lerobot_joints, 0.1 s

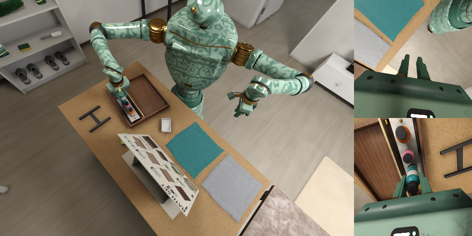R joints 93 73 -83 120 123 -110 30, 426 -342 925, 0 0 -100, 79 -61 0, 31. L joints 119 65 -87 123 153 -128 15, 399 284 1052, 0 0 -100, -100 1 0, 20. Torso joints 265. Base. Camera 891 41 1745, -47 -4 -88, -28 96 10
{"right_j1.pos": 92.8, "right_j2.pos": 72.9, "right_j3.pos": -82.9, "right_j4.pos": 119.6, "right_j5.pos": 123.3, "right_j6.pos": -110.3, "right_j7.pos": 29.7, "right_grip.pos": 28, "left_j1.pos": 118.7, "left_j2.pos": 65.2, "left_j3.pos": -87.1, "left_j4.pos": 123.4, "left_j5.pos": 152.8, "left_j6.pos": -127.5, "left_j7.pos": 15.2, "left_grip.pos": 18, "t1.pos": 265.1, "forward.pos": 0.0, "left.pos": 0.0, "turn_left.pos": 0.0}

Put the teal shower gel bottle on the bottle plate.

{"right_j1.pos": 91.8, "right_j2.pos": 72.6, "right_j3.pos": -83.2, "right_j4.pos": 119.8, "right_j5.pos": 121.6, "right_j6.pos": -109.6, "right_j7.pos": 29.8, "right_grip.pos": 23, "left_j1.pos": 118.8, "left_j2.pos": 65.2, "left_j3.pos": -87.1, "left_j4.pos": 123.5, "left_j5.pos": 152.8, "left_j6.pos": -127.5, "left_j7.pos": 15.2, "left_grip.pos": 18, "t1.pos": 265.1, "forward.pos": 0.1, "left.pos": 0.2, "turn_left.pos": 0.0}
